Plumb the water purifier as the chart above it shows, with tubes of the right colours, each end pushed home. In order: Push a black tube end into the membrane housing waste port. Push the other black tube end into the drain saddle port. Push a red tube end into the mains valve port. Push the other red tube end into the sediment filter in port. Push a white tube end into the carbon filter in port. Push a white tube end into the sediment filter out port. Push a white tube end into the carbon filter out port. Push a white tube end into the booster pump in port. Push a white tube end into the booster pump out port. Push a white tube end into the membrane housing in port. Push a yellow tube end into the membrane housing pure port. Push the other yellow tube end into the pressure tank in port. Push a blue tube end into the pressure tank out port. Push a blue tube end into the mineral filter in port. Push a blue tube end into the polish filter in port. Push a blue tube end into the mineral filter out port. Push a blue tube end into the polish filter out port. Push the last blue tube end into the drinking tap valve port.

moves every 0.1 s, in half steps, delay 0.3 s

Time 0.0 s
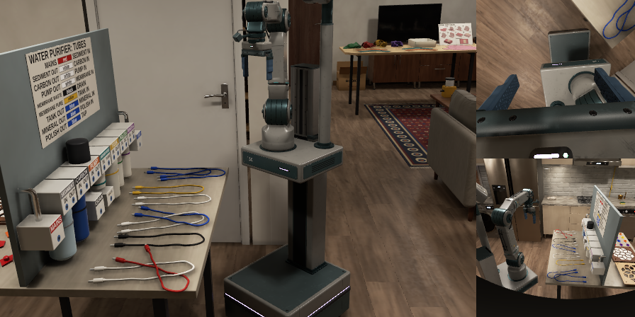C519 R518581697500600500431500572110e544535780

hold
B499500503
B496500513
B492500526
B487500541
B483499553
R502500501 B480499564
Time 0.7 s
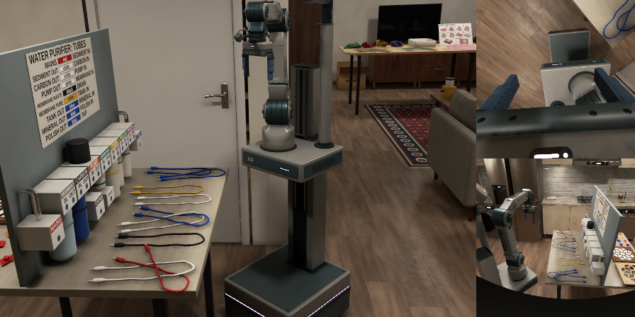C519 R521581697501600500429500570110e544535781

B477498572
R503500499 B475498577
B473498581
B473498582
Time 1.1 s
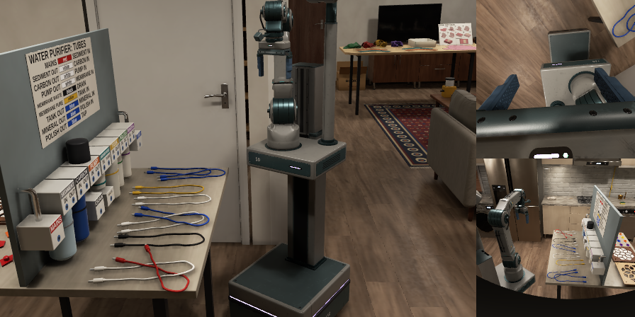C519 R539581699501600500418500558110e548535785

B474498582
B475498579
B476498573
B478498566
